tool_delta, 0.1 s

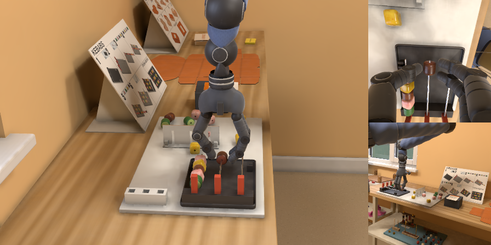R 72 584 1136, 0 100 0, 99 0 -14, 31, tips 0 -27 176, 15 26 178, -15 26 178. Base. Camera 651, -2 40 92, 100 4 0

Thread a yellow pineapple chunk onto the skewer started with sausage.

R502498479500500499506t500495500i500504500m500504500 B500500500
